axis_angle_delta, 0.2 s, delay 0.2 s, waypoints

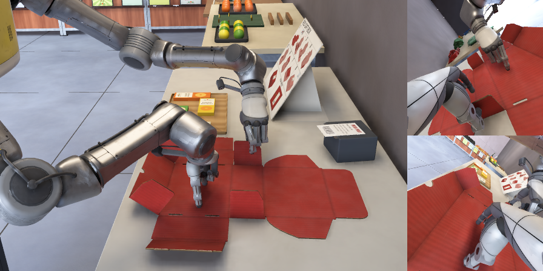R 581 -42 17, 1 1 -100, 14 99 1, 55, tips 11 2 133, 15 100 135, 7 47 79, -11 43 70. L 710 96 61, 2 -11 -99, -11 99 -12, 25, tips 15 -21 122, 17 -77 123, 7 -47 79, -11 -43 71. Base. Camera 653 -1010 627, -6 90 -43, 100 5 -3

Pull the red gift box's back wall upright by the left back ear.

right position: -0.3 -0.1 -1.3; rotation: 0.91 0.42 -0.02 1.0; gripper: 5.4; thumb: 0.0 0.1 0.0; index: 0.1 0.0 0.0; middle: 0.0 0.0 0.0; ring: 0.0 0.0 -0.1
left position: 1.0 1.8 -0.1; rotation: -0.04 0.15 -0.99 1.1; gripper: 1.8; thumb: 0.1 -0.5 0.0; index: 0.0 0.4 0.1; middle: 0.0 0.0 0.1; ring: 0.0 0.0 0.0
base: 0.0 0.0 0.0
